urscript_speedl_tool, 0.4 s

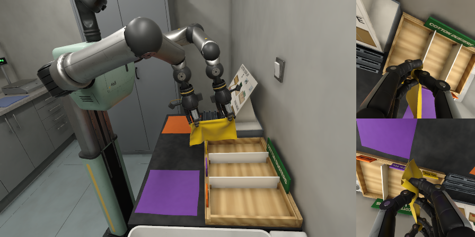R 34 446 809, 17 98 -5, -20 8 98, 0, tips 0 -7 144, 23 -4 144, 0 9 149, -23 -3 145. L 191 450 844, 25 96 -8, 18 -13 -97, 0, tips 0 6 145, 23 4 144, 0 -10 149, -23 3 144. Base. Camera 682, -5 45 89, 99 11 0

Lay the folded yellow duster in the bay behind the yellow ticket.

speedl(in_tool([-0.102, -0.015, 0.032, -0.03, -0.05, 0.34]), a=5) # right
rq_move(255) # right
set_thumb([0.000, 0.000, 0.000]) # right
set_index([0.000, 0.000, 0.000]) # right
set_middle([0.000, 0.000, 0.000]) # right
set_ring([0.000, 0.000, 0.000]) # right
speedl(in_tool([0.097, 0.066, 0.046, 0.03, 0.12, 0.34]), a=5) # left
rq_move(254) # left
set_thumb([0.000, 0.000, 0.000]) # left
set_index([0.000, 0.000, 0.000]) # left
set_middle([0.000, 0.000, 0.000]) # left
set_ring([0.000, 0.000, 0.000]) # left
set_base([0.000, 0.000, 0.000])
